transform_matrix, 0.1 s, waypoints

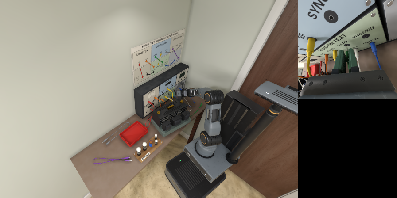R -3 -522 114, 47 -75 -46, -83 -19 -53, 11. Base. Camera 758 255 1039, -39 -62 -68, -85 52 1
matrix: -0.308 -0.829 0.468 -0.003 -0.629 -0.192 -0.754 -0.522 0.714 -0.526 -0.462 0.114; gripper: 0.011
base: 0.000 0.000 0.000

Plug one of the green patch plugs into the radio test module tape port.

matrix: -0.309 -0.829 0.465 -0.004 -0.627 -0.190 -0.756 -0.524 0.715 -0.525 -0.461 0.114; gripper: 0.000
base: 0.000 0.000 0.001
